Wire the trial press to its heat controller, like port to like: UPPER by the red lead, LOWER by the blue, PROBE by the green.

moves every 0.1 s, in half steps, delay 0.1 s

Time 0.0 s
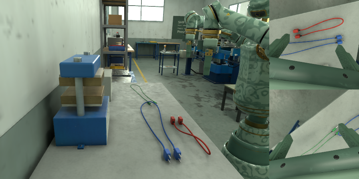C517 R587539548500600500466500406110e633487603 L575541437499600500466500406110e626513393

hold
R500504500 L500504500
R500516500e498508501 L500516500e496518502
R500532500e496520502 L500530500e494538502
R498546501e493532505 L498544501e494550500
R496552502e490538508 L498552501499500498500e496550500
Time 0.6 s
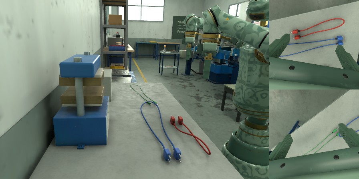C517 R587544548500600500466500406110e633489603 L575546437499600500466500406110e625517393

R501548502499500498500e490538508 L500548500e496548500
R503540501e492534506 L502540499e496546500
R502538499e492532506 L503538501e498544501
R502536499e492532506 L500536500e498540501
R500532500e492530506 L500532500e496538500
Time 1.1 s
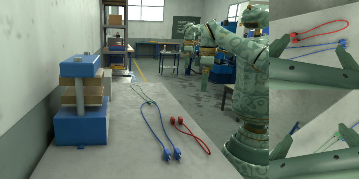C517 R587556548501600500466500406110e630499605 L575558438500600499466500406110e625530393

R501530502e492530506 L500528500e496536500
R503528501e493530505 L502528499e497534499
R502526499e493526505 L502528499e499532498
R502528499e493526503 L502530499e499530498
R502526499e493526505 L503526501e501526497
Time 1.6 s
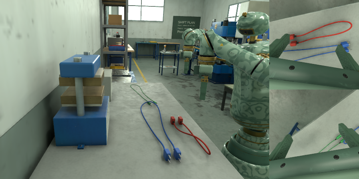C517 R587564548501600500466500406110e628507607 L575566437500600499466499406110e624540393

R503522501501500502500e495522504 L503522501501500502500e504522498
R504512500e499514503 L504512498e504516500
Re500508500 L504502498e503504501
Re501504497 Le506488500
Re500502500 L501498502498500501500e521454498
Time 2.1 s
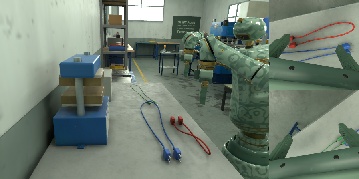C517 R587568548500600501466500406110e627511608 L575570437499600500466500406110e625545393

hold
hold
B501500501
B503500504
B506501509
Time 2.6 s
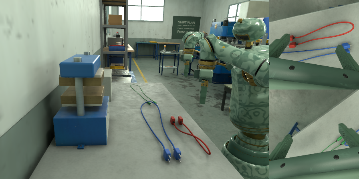C517 R587568547500600500466500406110e626512608 L575570437499600499466499406110e627539392

B510502515
B513502520
B516502524
B519503528
B521503531
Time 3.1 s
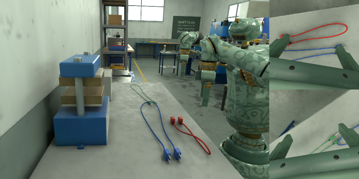C517 R578568541500600500473500404110e615512605 L574570431499600499472499404110e629539389

B523503534
B525504536
B526504538
B526504539
B526504540
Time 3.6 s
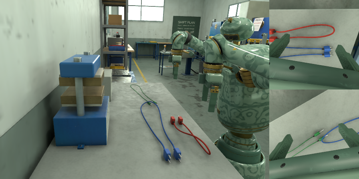C517 R563568527500600500486500401110e592512596 L573571417499600499485499401110e633539384

B526504539
B526504537
B524504535
B522504533
B520503530
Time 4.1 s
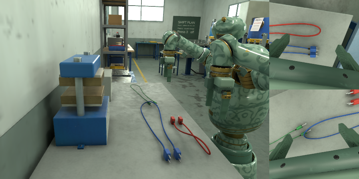C517 R549569511500600500500500400110e568512582 L574571403499600499499499400110e638539379

B518502526
B515502522
B512502518
B509501513
B505501508
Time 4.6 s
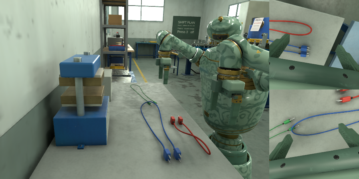C517 R541568500500600500508500400110e553512572 L576571395499600499508499400110e642539376

hold
hold
hold
hold
R505510491498514501486 L479498507502508504493
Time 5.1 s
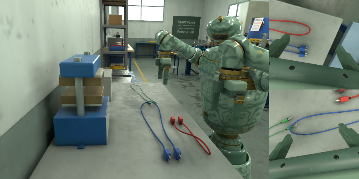C517 R541568499500600500509500400110e551512570 L577571394499600499509499400110e643539375

R510520483497532499461 L453498513504516509479
R514532470495550498500 L428498519506524515500
R517542463495564498477 L410498524507530521486
R520546459495570498500 L402496526506534524500
R520546459492572497486 L400494526506534524486
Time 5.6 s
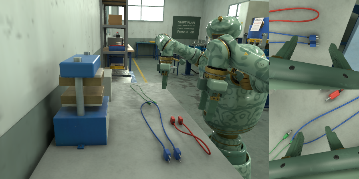C517 R544576492500600497469497405051e549516566 L560570398488599505489504401075e631545374

R520546459492572497500 L399494529504534524500
R520548459493572494491 L403496527502532525493
R520546459493572494500 L420496522500526522500
R522546458493572494500 L442496518500518515500
R522546458494572492500 L470496510500510511500
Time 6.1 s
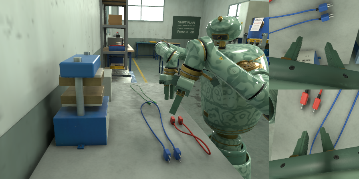C517 R549589481501600491416496445028e546527558 L536569405472595513461502408054e611556377

R519544462494570492500 L490498502
R515536468495558493500
R512526478496540495497
R506512489497522497497 L501498502
R503502497
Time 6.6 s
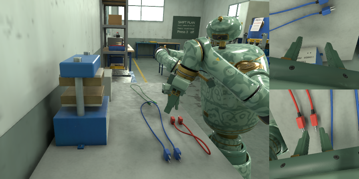C517 R553599472501599486400500493025e546537551 L533569406469594515459500409054e608558378

hold
hold
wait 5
L503496501
hold
hold
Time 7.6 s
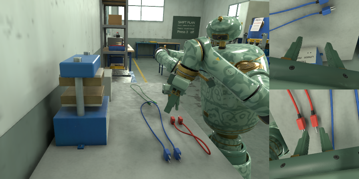C517 R553599472501599486400500495025e546537551 L534568406469594514459500409054e608558378

L500500500
R500502500500500500504
R498518496498500501500e497520499
R496536491
R498544490498500501500
R499544492
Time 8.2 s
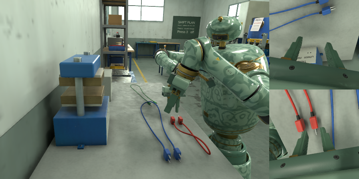C517 R553603471501599485400500495029e546541550 L534569406469594514459500409054e608558378

R502540495
R500536496
R501522497
hold
hold
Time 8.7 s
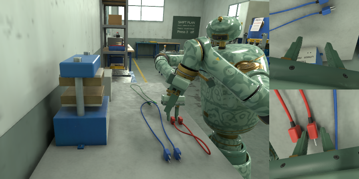C517 R552613469501599485400500495029e546547549 L533569406469594514459500409054e608558378

R500498500
R500498500500500500471
hold
hold
hold
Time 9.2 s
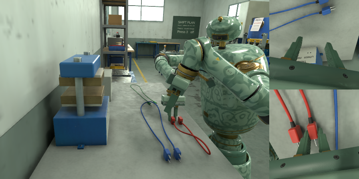C517 R552613469501599485400500495017e546547549 L534569406469594514459500409054e608558378

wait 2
R500476500
R500452500498500501500
R494430502494492502500
R486418502489482505500 L502498506502500499500
R470422502481462512500 L502496530512498497500
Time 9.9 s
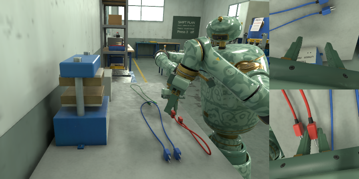C517 R551602469500598482400498491017e546542550 L534569406469594515459501409054e608558378

R456438503472446520500 L499494561525496492500
R448454506468438526500 L497490601544494486500
R446464505467436531500 L495484634560492482500
R448468504467438535500 L497482649566492477500e456530525
R448468504467440540500 L497484649565494475500e454544530
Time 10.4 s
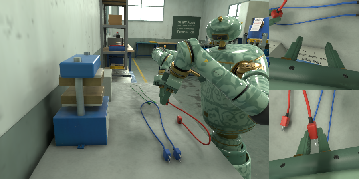C517 R539588470495590456421469447017e543538565 L533566430478586546466537414054e602559381

R446466505468444544500 L494500637554496480500e461550531
R448468506471448545500 L492518620540496486500e466556534
R457472505476458540500 L492528590523498493500e476550532
R469480504483470531500 L494532559e484538524
R486488502491484519500 L497520529504500498500
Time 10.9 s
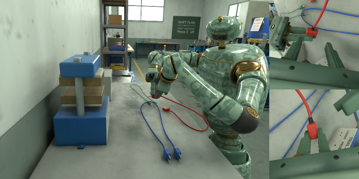C517 R526580471490572431470432433017e543544579 L532569461488567574476570433054e592571389

R496496502
hold
R502498499
L502500504
L500506515501500502500
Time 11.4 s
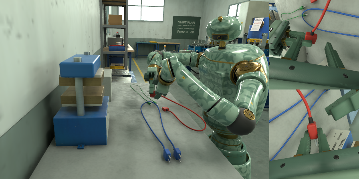C517 R525579471490570429477429434017e543545581 L531571463489566574477571433054e590573391

L498514531500502504500
L497520540
L497524540
L497524534
L497520525
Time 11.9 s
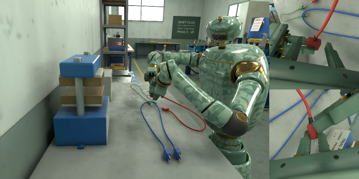C517 R525579471490570429477429433017e543545581 L530576471488566574475570434054e588577394

L499512513
hold
L503498501
L503498501500500500460
L503498501500500500460
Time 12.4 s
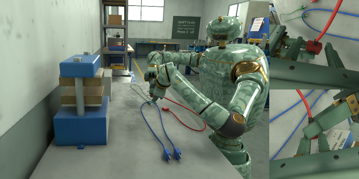C517 R525579471490570429477429433017e543545581 L530578474488566574475570434054e587579396

L500498500500500500460
L502498499501500502490
L502498499501500502490
L503498501500500500490
hold
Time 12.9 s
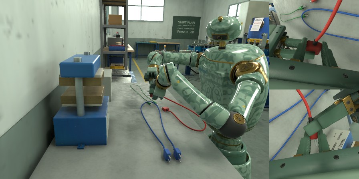C517 R525579471489570429477429433017e543545581 L530578474488566574475570433033e587579396

hold
hold
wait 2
R500500500500500500513
hold
hold
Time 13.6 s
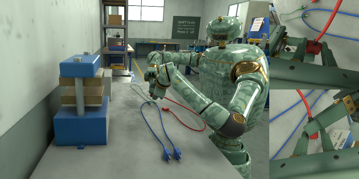C517 R524579472490570429477429433030e543545581 L530578474488566574475570433033e587579396

hold
R504490509
R506474526
R507454543
R509436559500500500503
R512420571502500499507
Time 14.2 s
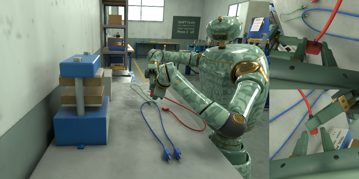C517 R525574476490570429477429434030e544543586 L530578474488566574475570434033e587579396

R517412577504498498500
R526420584510494498503 L489496500494498500500
R538436590517490495500 L470492500478492500500
R547458593526488494500 L445492499461482501500
R554478594531484491500 L422498500447474503500e424434547
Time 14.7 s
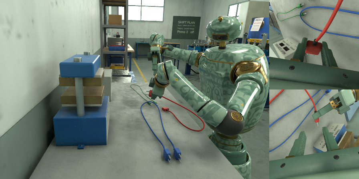C517 R531554498493574434478434428040e550531602 L527578474486571569476566428033e584576397

R559490595535480490500 L410516496438470506500e422438563
R560494596537480489500 L407542495435466510500e432456572
R562496596536480487500 L413566495443468513500
R563494595535478485500 L422580496452472514500
R562494596535478485500 L432582494463480511500
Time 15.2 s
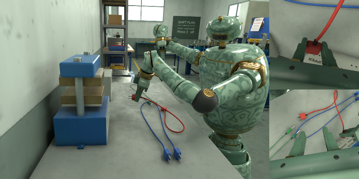C517 R546551523508590458486459410040e559521613 L504586474470593520497520402033e566564413

R561494594535478485500 L441572494475488508500
R563494595534478484500 L450558495487494505500
R562490596534478482500 L461546495493496505500
R555490585529480481500 L475530497
R544492568524484484500 L489514500
